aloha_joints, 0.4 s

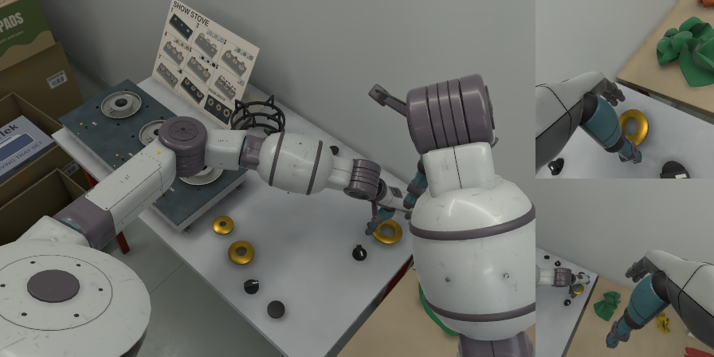R joints 136 36 -51 95 72 -114 48, 717 -171 582, 0 0 -100, 100 0 0, 119, tips 21 -14 152, 30 130 154, 6 130 155. L joints 116 23 -92 75 63 -53 38, 935 -20 50, 1 0 -100, -93 38 -1, 108, tips 21 6 153, 30 -122 155, 6 -122 155. Torso joints 366. Base. Camera 188 -366 1183, 40 48 -78, 77 -63 1
[2.017, 0.407, -1.600, 1.311, 1.098, -0.924, 0.672, 0.90, 0.021, 0.006, 0.153, 0.030, -0.122, 0.155, 0.006, -0.122, 0.155, 2.370, 0.635, -0.896, 1.655, 1.256, -1.998, 0.842, 1.00, 0.021, -0.014, 0.152, 0.030, 0.130, 0.154, 0.006, 0.130, 0.155, 0.366, 0.000, 0.000, 0.000]

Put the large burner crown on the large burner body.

[2.005, 0.408, -1.601, 1.310, 1.086, -0.915, 0.676, 0.87, 0.021, 0.003, 0.153, 0.030, -0.118, 0.155, 0.006, -0.119, 0.155, 2.370, 0.635, -0.896, 1.654, 1.256, -1.998, 0.842, 1.00, 0.021, -0.014, 0.152, 0.030, 0.130, 0.154, 0.006, 0.130, 0.155, 0.366, 0.000, 0.000, 0.000]
